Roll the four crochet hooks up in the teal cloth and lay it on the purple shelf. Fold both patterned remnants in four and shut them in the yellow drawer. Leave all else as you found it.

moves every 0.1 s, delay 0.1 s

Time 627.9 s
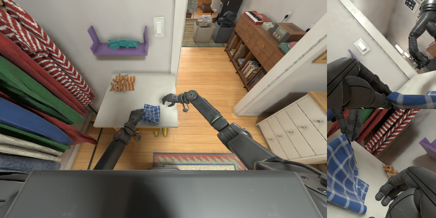C558 R505659364464593511412463528026t513520604i517559605m504559605r490559602l477561592e570611289 L467654343527568568475573437000t511464605i520457606m503457607r489462602l477460592e427626230 E500557

L518473505503501499500
L515472505503500499500e489497513
L510471506503499499500e490497514
L502469508504499499500
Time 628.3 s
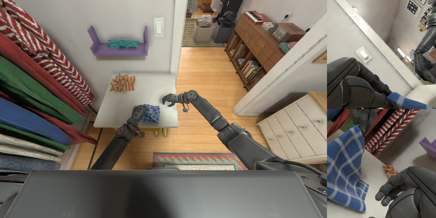C558 R505659364464593511412463528026t513520604i517559605m504559605r490559602l477561592e570611289 L474643346528565571476576440000t511464605i520457606m503457607r489462602l477460592e424625234 E500557

L495467510504498498500
L490465512504498498500
L488465512504498498500
L488465512504498499500
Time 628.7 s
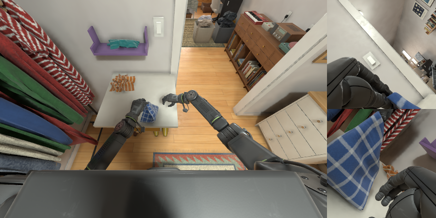C558 R505659364464593511412463528026t513520604i517559605m504559605r490559602l477561592e570611289 L472631350527561574479579442000t511464605i520457606m503457607r489462602l477460592e417623239 E500557

L488465512504497499500
L488465512504497499500
L487465512504497498500
L488465511505497498500
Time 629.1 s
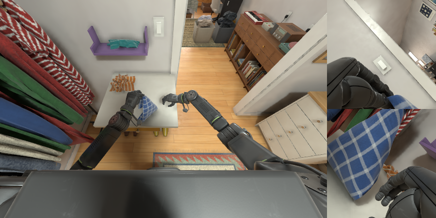C558 R505659364464593511412463528026t513520604i517559605m504559605r490559602l477561592e571611289 L468621354526558577481581445000t511464605i520457606m503457607r489462602l477460592e412621244 E500557

L488465510505497498500e480485521
L489464510505498499500
L489464511505498499500
L489464511505498499500
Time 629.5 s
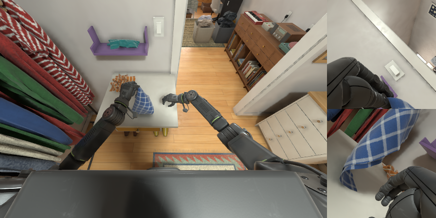C558 R505659364464593511412463528026t513520604i517559605m504559605r490559602l477561592e571611289 L463608358525553581485585449000t511464605i520457606m503457607r489462602l477460592e406616250 E500557

L489465511505497499500
L491470508504498499500
L493477506503498499500e489486515
L496487503e491489511
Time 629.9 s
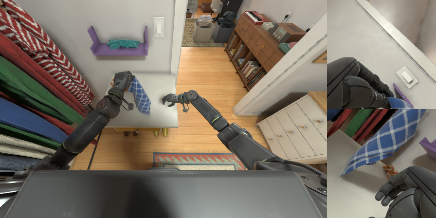C558 R505659364464593511412463528026t513520604i517559605m504559605r490559602l477561592e571611289 L459595362523549584487587453000t511464605i520457606m503457607r489462602l477460592e401611256 E500557

Le495493507
L501499499501500500500
L501500499
hold
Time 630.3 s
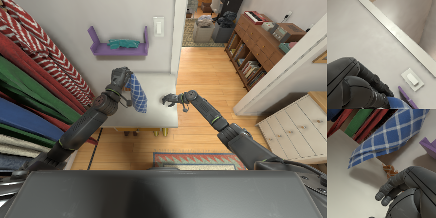C558 R505659364464593511412463528026t513520604i517559605m504559605r490559602l477561592e571611289 L458592363522547585488588454000t511464605i520457606m503457607r489462602l477460592e399609258 E500557

hold
hold
hold
hold
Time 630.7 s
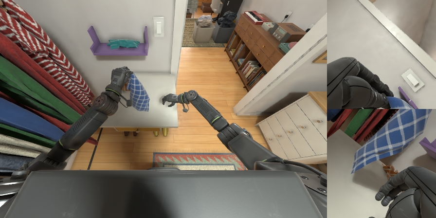C558 R505659364464593511412463528026t513520604i517559605m504559605r490559602l477561592e571611289 L458592363523547585488588455000t511464605i520457606m503457607r489462602l477460592e399609258 E500557

hold
hold
hold
hold
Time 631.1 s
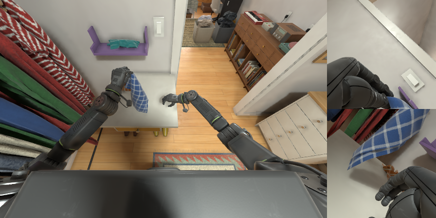C558 R505659364464593511412463528026t513520604i517559605m504559605r490559602l477561592e571611289 L458592363523547585488588455000t511464605i520457606m503457607r489462602l477460592e399609258 E500557

hold
hold
hold
hold
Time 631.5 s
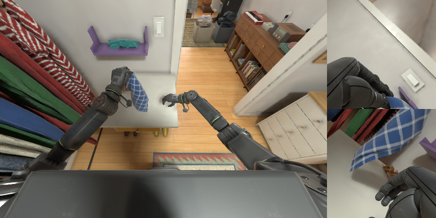C558 R505659364464593511412463528026t513520604i517559605m504559605r490559602l477561592e571611289 L458592363523547585488588455000t511464605i520457606m503457607r489462602l477460592e399609258 E500557

hold
hold
hold
hold
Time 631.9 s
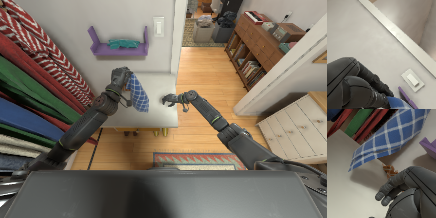C558 R505659364464593511412463528026t513520604i517559605m504559605r490559602l477561592e571611289 L458592363523547585488588455000t511464605i520457606m503457607r489462602l477460592e399609258 E500557

hold
hold
hold
hold
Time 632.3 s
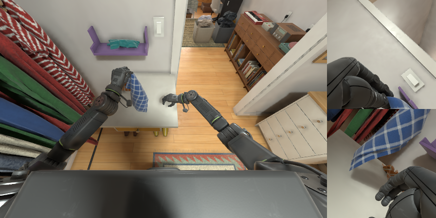C558 R505659364464593511412463528026t513520604i517559605m504559605r490559602l477561592e571611289 L458592363523547585488588455000t511464605i520457606m503457607r489462602l477460592e399609258 E500557

hold
hold
hold
hold
